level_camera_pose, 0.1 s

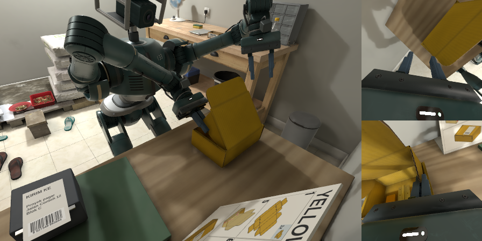R 96 373 477, 56 41 -72, -81 7 -59, 2. L 271 234 588, 18 91 -37, -89 31 33, 44. Base. Camera 1286, 2 59 81, 100 -3 0
R524593369556541428419507441002 L568558397518591463411531533044 B500500500

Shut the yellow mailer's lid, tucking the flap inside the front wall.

R524593369556541428420507441000 L557559387514596476423526559057
